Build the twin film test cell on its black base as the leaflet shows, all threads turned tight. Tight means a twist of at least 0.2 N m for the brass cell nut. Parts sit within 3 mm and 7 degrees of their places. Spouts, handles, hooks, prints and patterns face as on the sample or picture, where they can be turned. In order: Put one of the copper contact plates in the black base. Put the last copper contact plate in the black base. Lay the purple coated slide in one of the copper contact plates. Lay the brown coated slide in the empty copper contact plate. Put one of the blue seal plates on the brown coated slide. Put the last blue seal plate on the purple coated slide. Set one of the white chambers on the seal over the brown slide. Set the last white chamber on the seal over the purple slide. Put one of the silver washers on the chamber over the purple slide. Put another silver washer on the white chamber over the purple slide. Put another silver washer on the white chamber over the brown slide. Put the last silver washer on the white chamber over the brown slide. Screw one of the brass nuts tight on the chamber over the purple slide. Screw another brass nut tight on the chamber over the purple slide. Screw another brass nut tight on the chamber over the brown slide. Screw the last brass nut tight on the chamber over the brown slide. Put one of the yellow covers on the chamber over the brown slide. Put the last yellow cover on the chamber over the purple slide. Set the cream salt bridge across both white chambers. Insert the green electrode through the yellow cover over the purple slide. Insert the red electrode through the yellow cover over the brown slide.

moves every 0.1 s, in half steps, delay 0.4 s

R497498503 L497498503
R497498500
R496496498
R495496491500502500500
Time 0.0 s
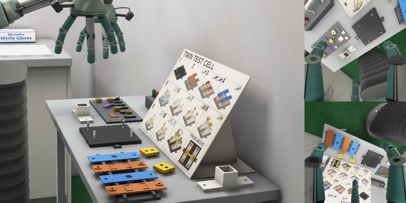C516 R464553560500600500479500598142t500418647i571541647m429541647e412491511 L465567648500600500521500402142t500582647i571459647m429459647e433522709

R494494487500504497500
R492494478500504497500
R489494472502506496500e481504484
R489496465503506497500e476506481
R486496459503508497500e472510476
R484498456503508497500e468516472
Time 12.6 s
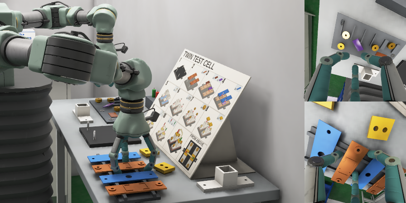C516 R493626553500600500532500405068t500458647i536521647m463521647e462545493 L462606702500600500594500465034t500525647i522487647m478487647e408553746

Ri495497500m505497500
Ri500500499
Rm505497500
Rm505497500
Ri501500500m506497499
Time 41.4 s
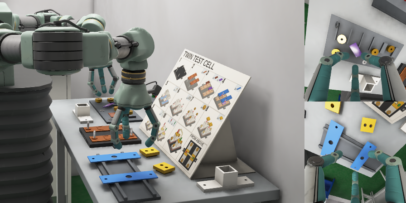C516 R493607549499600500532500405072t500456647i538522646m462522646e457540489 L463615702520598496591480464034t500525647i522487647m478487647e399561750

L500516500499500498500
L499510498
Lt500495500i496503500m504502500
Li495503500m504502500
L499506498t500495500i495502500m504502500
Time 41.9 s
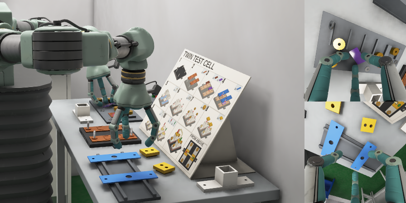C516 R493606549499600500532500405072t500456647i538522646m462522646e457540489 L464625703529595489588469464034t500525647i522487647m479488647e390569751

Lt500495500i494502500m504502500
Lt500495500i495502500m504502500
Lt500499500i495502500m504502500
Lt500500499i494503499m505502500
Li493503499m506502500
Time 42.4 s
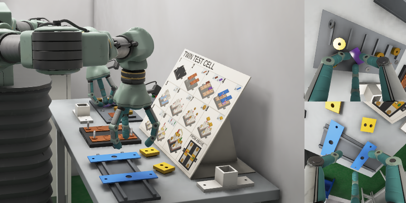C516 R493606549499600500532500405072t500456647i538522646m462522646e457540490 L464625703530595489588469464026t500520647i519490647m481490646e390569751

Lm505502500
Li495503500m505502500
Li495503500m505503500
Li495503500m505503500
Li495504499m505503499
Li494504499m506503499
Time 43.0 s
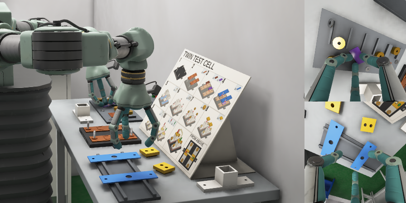C516 R493606549499600500532500405072t500456647i538522646m462522646e457540489 L463625702529595489588469464019t500521647i513492647m486492647e390569751

Li494505499m506503499
Lm506503499
Lt500497499m505504499
L497504497500500500500t500494498i496504497m504503497
Lt500491496i493506494m507505495
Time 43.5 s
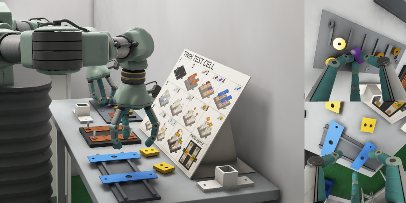C516 R493606549499600500532500405072t500456647i538522646m462522646e457540490 L464625703530595489588469464014t500522648i509493648m490494647e390569751

hold
Li493506495
hold
hold
L499494498
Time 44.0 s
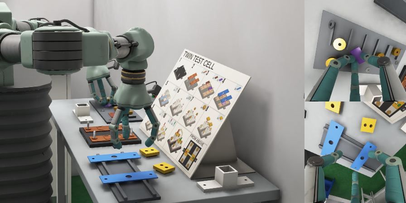C516 R493606549499600500532500405072t500456647i538522646m462522646e457540489 L464625703530595490588468464010t500523648i506495647m493495646e390569751

L499482498
L499464496
L500450487500504500500
L505450456501512504500
L512458422504522507500
L516472395506530510500
L518480382506532510500
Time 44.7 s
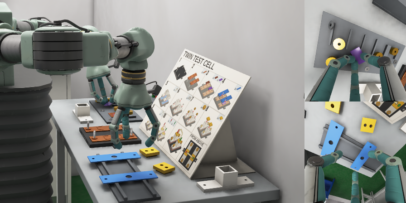C516 R493606549499600500532500405072t500456647i538522646m462522646e457540489 L464622702530595489588469464010t500523647i506495646m494494646e391567751

L517486378506532510500
R497498500 L517488378506534510500
L515488379506534510500
L517488378506534510500
L517488378508534509500
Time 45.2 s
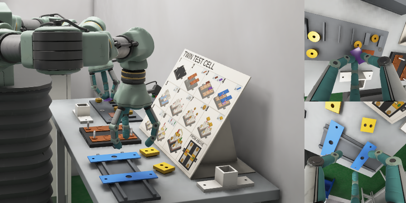C516 R493606549499600500532500405072t500456647i538522646m462522646e457540489 L466615685522597488582475448010t500523647i506495646m494494646e408564745

L517488378509534508500
L517488381509534508500
L515488379508532506500
L515488379508532506500
L514490381510534505500
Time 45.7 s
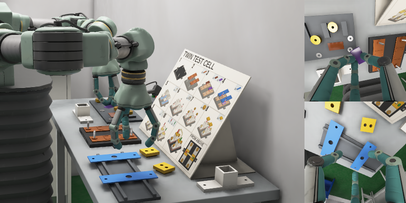C516 R493607549499600500532500405072t500456647i538522646m462522646e457540489 L471612656510599489566485427010t500523647i506495646m494494646e435560726

L513498389510532505500
L512510403508528504500
L508524435504518502500
L503532469
L499524493500502500500
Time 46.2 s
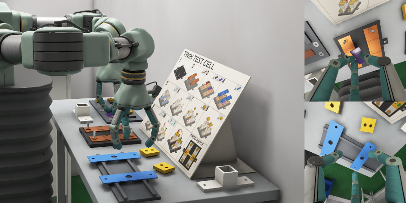C516 R493607549499600500532500405072t500456647i538522646m462522646e457540489 L475610625502600496542496409010t500523647i506495646m494495646e455552691

L498510501
hold
hold
hold
L496500501
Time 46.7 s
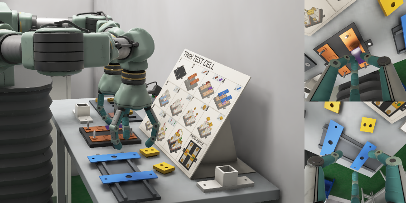C516 R493607549499600500532500405072t500456647i538522646m462522646e457540490 L477616613499600499532500405010t500523647i506495646m494495646e457554681

L497504503
L497508505
L497510505500500503500
L495512504
L497512503500498503500
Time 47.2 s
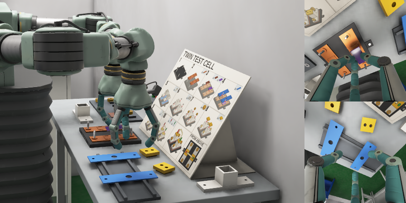C516 R493607549499600500532500405072t500456647i538522646m462522646e457540489 L477616613500600500532500405010t500523647i506495646m494495646e457554681

L497510503500498503500e498520501
L497510503
L497510503500500503500
L497510503
L497510503498500501500
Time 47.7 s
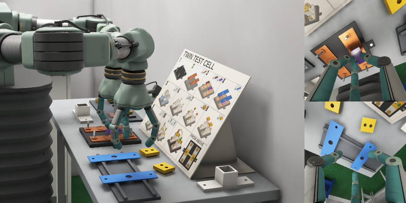C516 R493607549499600500532500405072t500456647i538522646m462522646e457540489 L477619614498600499533500405010t500523647i506495646m494495646e457556682

L496508501
L496504498
L496500498498500501500
L497500500497500505500
L498500501496500508500
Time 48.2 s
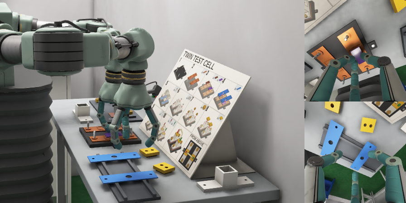C516 R493607549499600500532500405072t500456647i538522646m462522646e457540489 L476622614496600499533501406010t500523647i506495646m494495646e457560682

L498502501
hold
L498500501
hold
hold
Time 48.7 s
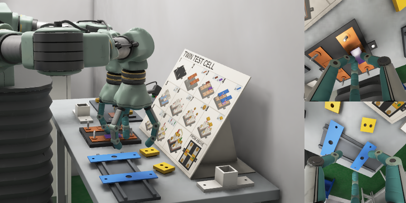C516 R493607549499600500532500405072t500456647i538522646m462522646e457540489 L476623614493600497533500406011t500523647i506495646m494494646e457561682

Li494506496m505505496
Lt500495498i501502498m499501498
Lt500500499i511496500m489496500
Lt500503499i516493500m485493500
Lt500504500i517493501m484493501
Li514493501m491495501
Lt500503501i512494502m496498501
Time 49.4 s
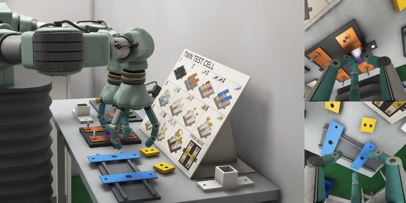C516 R493607549499600500532500405072t500456647i538522646m462522646e457540489 L476623614492600497533500406011t500523647i506494646m493494646e457561682

Lt500501500i509495502
L496494501i502499501
L496486501
L493470498502500496500t500499500i500500501
L486448493504500492500i498501500
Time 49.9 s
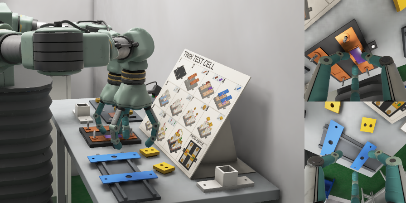C516 R493607549499600500532500405072t500456647i538522646m462522646e457540490 L476623614492600497533500406036t500526647i523487646m478487646e457561682

L481436487504502489500
L480438486504502489500i498501500
L484450490502502490500
L490470495
hold
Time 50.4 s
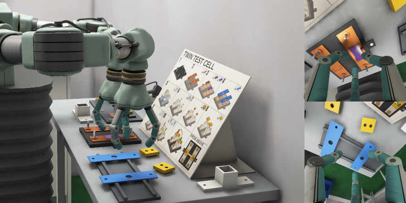C516 R493607549499600500532500405072t500456647i538522646m462522646e457540490 L476619614494600498533500406038t500526647i525486647m477487647e457558682

hold
hold
hold
L496498520500488500500t500499500i499501500m501501500
L494500539500472500500
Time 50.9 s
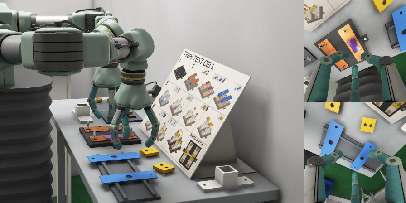C516 R493607549499600500532500405072t500456647i538522646m462522646e457540490 L473610611501600500532500405036t500526647i523487647m477487647e457550680

L494504570500450500500
L495506593500434500500e478526579
L494506610500422500500e470532591
L492508617500416500500
L493506619500414500500
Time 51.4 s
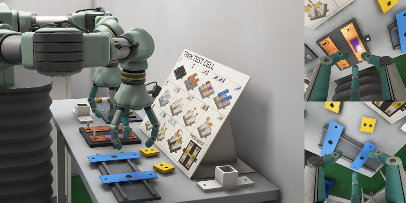C516 R493607549499600500532500405072t500456647i538522646m462522646e457540490 L473610614500600500539500408035t500525647i522487647m478487647e457551683

L492508620501414502500
L493508619501414502500
L493508619501414502500
L493508616500416500500
L493506606500424500500
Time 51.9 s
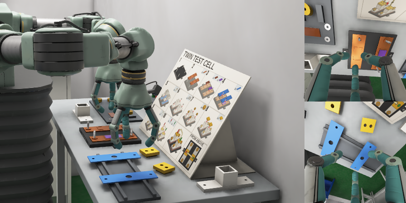C516 R493606549499600500532500405072t500456647i538522646m462522646e457541489 L472612639500600500585500447034t500525647i522488647m478487647e449557705

L493504585500440500500e452522549
L495502556500458500500
L496500529503476500500
hold
L498498504
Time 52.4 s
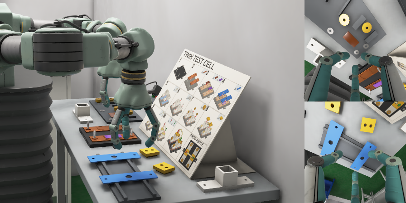C516 R493607549499600500532500405072t500456647i538522646m462522646e457541489 L471614666500600500599500512034t500525647i522488647m478488647e435562725

hold
hold
hold
hold
L496514498499502498500
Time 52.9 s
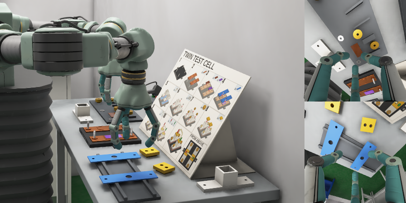C516 R493607549499600500532500405072t500456647i538522646m462522646e457541489 L471615673499600501595500532034t500525647i522488647m478488647e430564729

L497532497
L496546498
L497548500499500498500
L497538500
L497528500
L497516500
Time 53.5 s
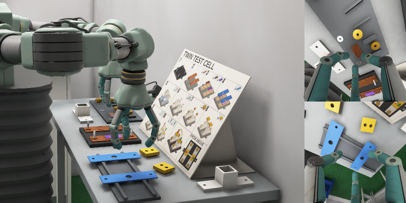C516 R493607549499600500532500405072t500456647i538522646m462522646e457541489 L471617673500600500595500531034t500525647i522488647m478488647e430566729

L497510500
hold
Lt500495500i495502500m504502500
Li496502500
Lt500495500i495502500
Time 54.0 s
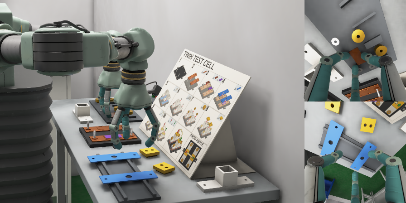C516 R493607549499600500532500405072t500456647i538522646m462522646e457541489 L471626673500600500595500531034t500525647i522488647m478488647e429572729

Lt500495500i495502500m505503500
Lt500494500i494503500m505503500
Lm501501499
Li498501499m501501499
Lt500497498i493504497m506504497
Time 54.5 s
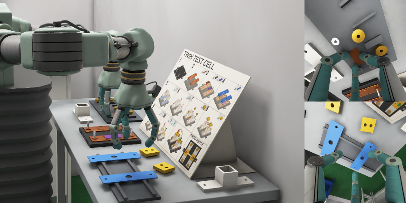C516 R493607549499600500532500405072t500456647i538522646m462522646e457541489 L471626673500600500595500531030t500521647i522488647m480488647e429572729

Lt500494497i490506495m509507496
Lm509507496
hold
L496506501498500501500t500495498
hold
hold
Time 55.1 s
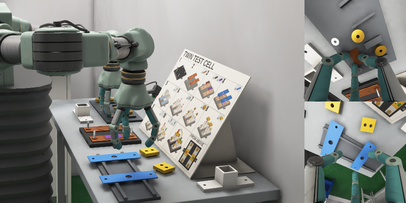C516 R493607549499600500532500405072t500456647i538522646m462522646e457541489 L471626673501600500595499531024t500517646i519488647m483488647e429572729

L496498501
L496488501
L497470500498502501500
L498454494500508500500
L496448477500528500500
L494452456500552500500
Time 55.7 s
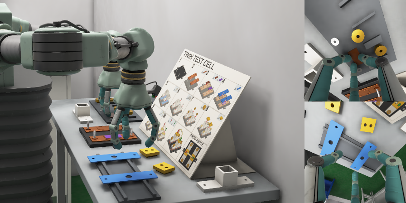C516 R493607549499600500532500405072t500456647i538522646m462522646e457541489 L471625673501600500595499531019t500518647i513488645m488488645e429572729

L494464440500570500500
L494476434500580500500
L494482431500582500500
L494484431500582500500
L494484431500582500500e539476451
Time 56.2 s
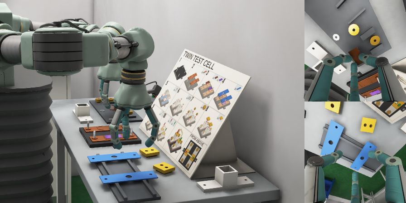C516 R493607549499600500532500405072t500456647i538522646m462522646e457541489 L471616667500600499600500509018t500518647i512489645m488489645e434563726

L493484433498582501500e538478446
L493484433498584501500e536480446
L496486433497582500500
L495494436499578498500
L495508444499568498500
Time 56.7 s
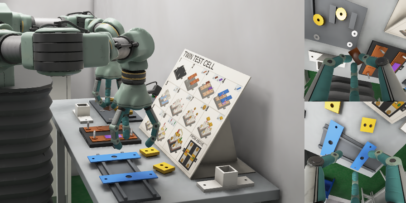C516 R493607549499600500532500405072t500456647i538522646m462522646e457541489 L470613651500600500584500446018t500518647i512489645m488489645e443557715

L495522463500546500500
L496530483500522500500
L497524497
hold
L497500503499500498500
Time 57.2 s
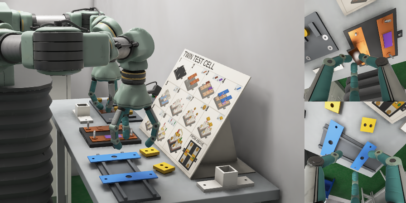C516 R493607549499600500532500405072t500456647i538522646m462522646e457540489 L469612637499600500541500409018t500518647i512489645m488489645e449553705

hold
hold
hold
L498502501
L498506501
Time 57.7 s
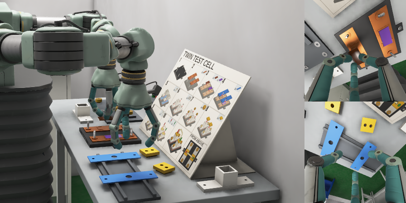C516 R493607549499600500532500405072t500456647i538522646m462522646e457540489 L469616635499600500532500405018t500518647i512489645m488489645e450555703

L499510498
L499510498
L499510498500500497500
L497510500
L497512500
L497512500502498499500
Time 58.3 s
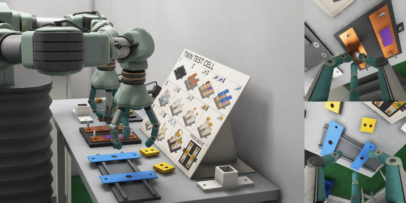C516 R493607549499600500532500405072t500456647i538522646m462522646e457540489 L469617635500600500532500405018t500518647i512489645m488489645e450556703

L500512500
L500510500
L498510501
L494506500
L495502497
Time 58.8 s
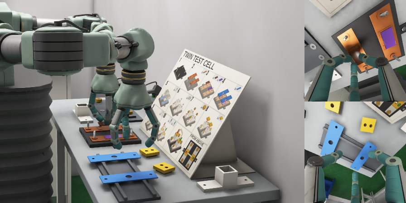C516 R493607549499600500532500405072t500456647i538522646m462522646e457540489 L469621635501600500532500405018t500518647i512489645m488489645e450558702

L496500498498500504500
L498500501496500508500
L500500503
L500500503
hold
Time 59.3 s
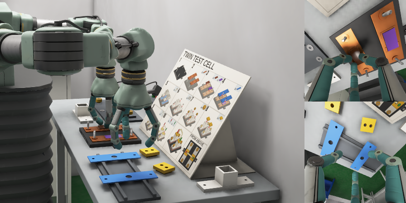C516 R493607549499600500532500405072t500456647i538522646m462522646e457540489 L469623634501600501533500406018t500518647i512489645m488489645e450559702

hold
Li499504499
Lt500498498i503502500m498502500
Lt500504499i507499501m492499501
Lt500507500i510498502m489498502
Lt500507500i509497502m489497502
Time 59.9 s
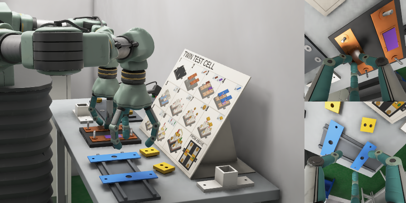C516 R493607549499600500532500405072t500456647i538522646m462522646e457540489 L469623634497600499533500406018t500519647i512489644m488489645e450560702

Lt500506501m494498501
Lt500502500i505498501m498499500
Li505498502
L498496501
L496486501
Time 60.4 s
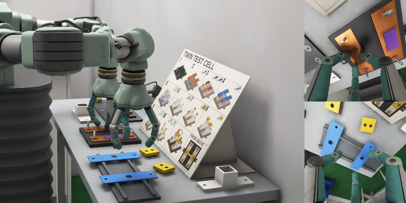C516 R493607549499600500532500405072t500456647i538522646m462522646e457540489 L469623634497600499533500406033t500525647i520488646m478488647e450560702

L493472498i504498501
L486450496500500497500i500499500
L482436494502500496500i498500499
L481436493i498501499
L483450496500502497500
L490470498i499501500
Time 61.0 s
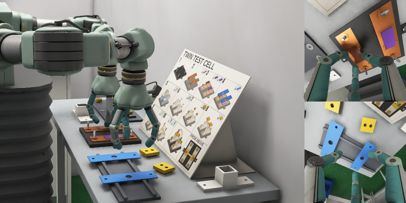C516 R493607549499600500532500405072t500456647i538522646m462522646e457540489 L469620634497600499533500406038t500526647i525486647m478487646e450559702

hold
hold
hold
hold
R492500512 L490496516500506500500t500506500i505497500m495497500
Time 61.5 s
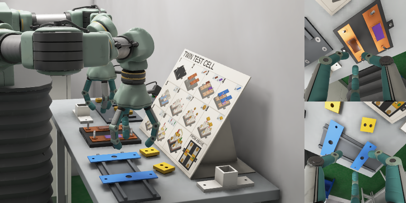C516 R493607549499600500532500405072t500456647i538522646m462522646e457540489 L466609633500600500532500405036t500526647i523487647m478487646e451550702

R488504526 L480496535500514500500t500514500i512493500m488493500e485502531
R480510548 L468494564500524500500e470498557
R476514565 L458494586500534500500
R473516573502498499500 L451492602500540500500
R473516573 L446494609500544500500
R477514556 L443494609500546500500
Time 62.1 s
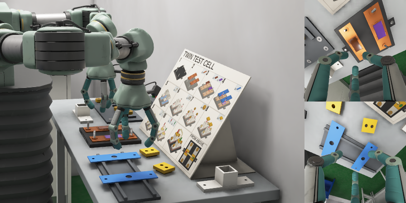C516 R492607551499600500532500405072t500456647i538522646m462522646e458540490 L465609635500600500528500404046t500532647i526485647m474485647e449550704

R484510540 L444492608502546499500
R490504519 L446492609501544502500
R494500508 L446492609501544502500
L448494605500544500500
L450494595500540500500
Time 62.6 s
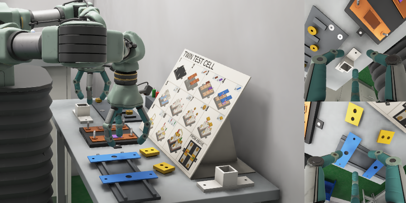C516 R487611566500600500533500406072t500456647i538522646m462522646e468539500 L454608658500600500497500400063t500540647i534480647m466481647e435547726

L461494575500532500500
L473494552501522502500
L486496527
hold
hold
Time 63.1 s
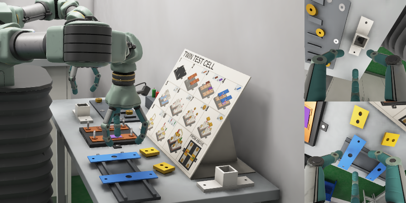C516 R486612569500600500533500406072t500456647i538522646m462522646e470539502 L442607683500600500463500407064t500540647i534480647m466480647e409542745

L499498498502500499500
L497498500
hold
R497498500
R497510500
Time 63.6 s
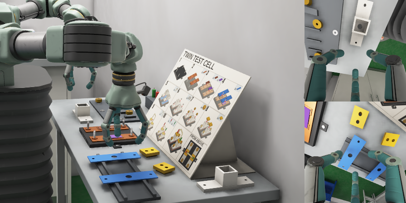C516 R486612569500600500533500406072t500456647i538522646m462522646e470539502 L439607690500600500454500411064t500540647i534480647m466480647e401542748

R497524500
R497538500499500498500
R498546501
R497546500
R497540500e509514508
